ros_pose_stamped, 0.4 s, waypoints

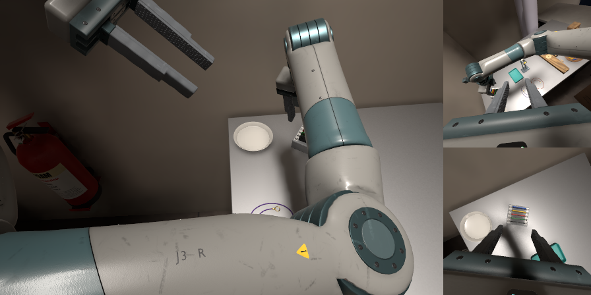R 737 -171 154, 29 2 -96, 31 -95 7, 80. L 443 -158 439, 44 -60 -67, -87 -45 -18, 45. Camera 304 -429 641, 33 54 -78, 79 -61 -9
right_pose: {position: {x: 0.7370, y: -0.1708, z: 0.1541}, orientation: {x: 0.976, y: 0.162, z: 0.144, w: 0.013}}
right_gripper: {position: 0.0799}
left_pose: {position: {x: 0.4426, y: -0.1576, z: 0.4390}, orientation: {x: 0.761, y: -0.505, z: 0.383, w: 0.138}}
left_gripper: {position: 0.0449}

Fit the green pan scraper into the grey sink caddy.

right_pose: {position: {x: 0.7308, y: -0.1700, z: 0.1581}, orientation: {x: 0.975, y: 0.159, z: 0.152, w: 0.012}}
left_pose: {position: {x: 0.4431, y: -0.1572, z: 0.4387}, orientation: {x: 0.766, y: -0.499, z: 0.382, w: 0.139}}
